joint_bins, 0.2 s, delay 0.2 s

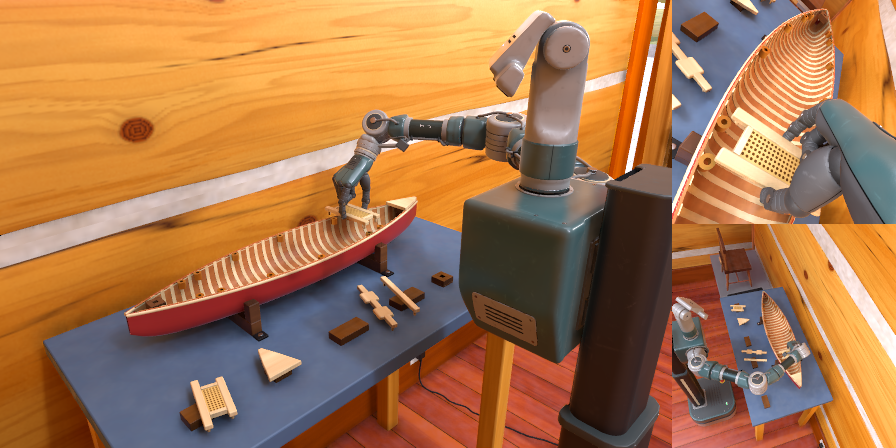R joints 98 40 -98 65 -49 75 110, 620 -147 145, 0 0 -100, -1 100 0, 38, tips 15 11 124, 15 83 125, 6 45 62, -10 43 56, -22 42 51. Torso joints 666. Base. Camera -299 711 650, 69 -60 -40, -66 -75 -3

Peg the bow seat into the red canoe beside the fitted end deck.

128 130 128 132 128 127 129 61 128 128 128 128 128 128 128 128 128 128 128 128 128 128 128 128 128 128 128
